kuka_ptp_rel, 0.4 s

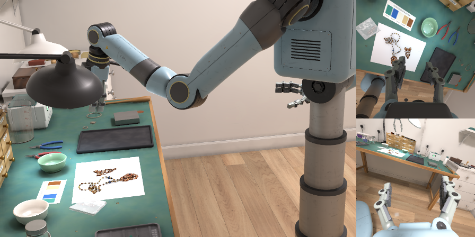R joints -27 40 82 -30 59 -145, 322 -335 866, 65 76 -7, 74 -61 29, 104. L joints 40 17 81 12 -105 62, 605 376 1002, 27 6 -96, 89 -40 22, 50. Torso joints 522. Camera -549 1357 1497, 60 -72 -35, -78 -62 -6

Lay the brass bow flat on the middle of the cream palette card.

R: PTP_REL {A1 -0.02, A2 0.26, A3 0.24, A4 0.53, A5 -0.01, A6 -0.44}
L: PTP_REL {A1 0.01, A2 0.20, A3 0.88, A4 0.28, A5 -0.35, A6 0.21}
SET_torso({t1 -35.9})
